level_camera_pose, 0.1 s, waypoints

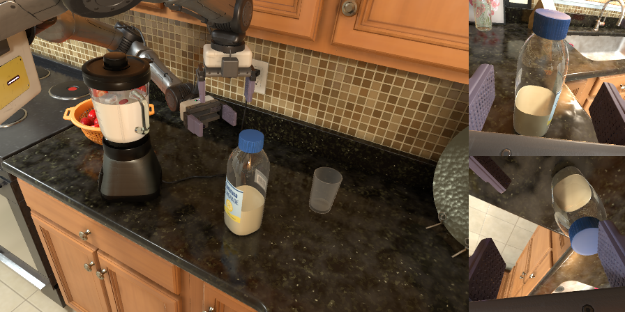R 0 320 695, 0 100 0, 99 0 16, 92. L -20 430 759, 60 0 -80, -80 0 -60, 94. Base. Camera 1580, 4 57 82, 100 -6 0
R500580424500600500599500516092 L495608440560500420420500440094 B500500500

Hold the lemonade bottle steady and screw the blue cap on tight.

R500580424500600501599500516092 L495608440561501421421500439094
